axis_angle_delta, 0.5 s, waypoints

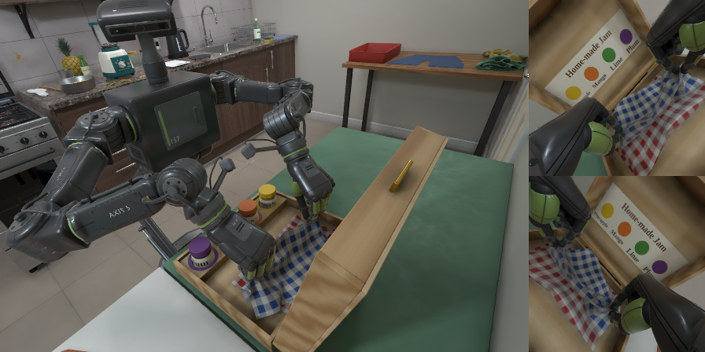R 583 -222 75, 1 0 -100, 96 26 1, 0, tips 15 37 124, 18 51 124, 6 45 63, -10 43 56, -22 41 51. L 585 -45 77, 0 0 -100, -96 26 0, 0, tips 15 -41 123, 17 -54 124, 7 -45 62, -10 -43 56, -22 -42 51. Base. Camera 821 -439 505, -56 61 -56, 77 63 -8

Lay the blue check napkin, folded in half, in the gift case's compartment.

right position: -4.1 0.1 -3.8; rotation: 0.29 0.95 0.12 0.2; thumb: 0.2 1.3 -0.4; index: 0.1 -0.8 -0.3; middle: 0.0 0.0 0.1; ring: 0.0 0.0 0.0; little: 0.1 0.0 0.0
left position: -4.3 0.0 -3.8; rotation: -0.05 1.00 -0.08 0.3; thumb: 0.1 -1.1 -0.4; index: 0.2 1.1 -0.5; middle: 0.0 0.0 0.1; ring: 0.0 0.0 0.0; little: 0.1 0.0 0.1
base: 0.0 0.0 0.0
